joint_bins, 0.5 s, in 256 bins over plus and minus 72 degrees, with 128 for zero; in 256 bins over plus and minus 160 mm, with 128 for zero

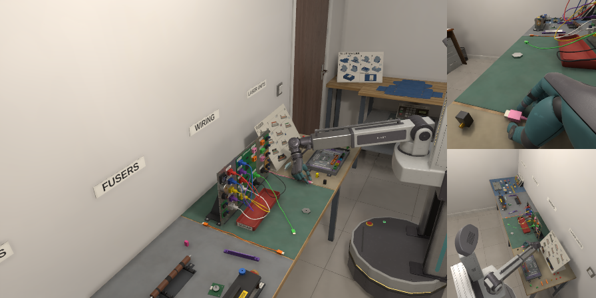R joints -15 82 192 50 -94 -49, 580 316 865, -63 14 -77, 23 97 -1, 9, tips 17 26 122, 16 63 122, 6 36 86, -9 32 78, -18 32 70. Torso joints 601. Base. Camera 366 1968 1964, 35 -81 -47, -93 -37 -6

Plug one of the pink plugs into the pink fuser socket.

128 128 128 128 128 128 7 128 129 128 128 127 128 128 128 128 128 128 128 128 128 128 128 128 128 128
